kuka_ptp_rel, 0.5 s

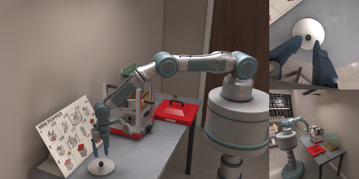R joints -52 80 50 0 51 -97, 472 568 89, -1 -1 -100, -51 -86 2, 37. Torso joints 310. Base. Camera -417 1404 959, 59 -71 -39, -77 -64 0

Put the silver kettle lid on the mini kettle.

PTP_REL {A1 -0.09, A2 1.67, A3 -2.04, A4 -0.20, A5 0.36, A6 -0.63}
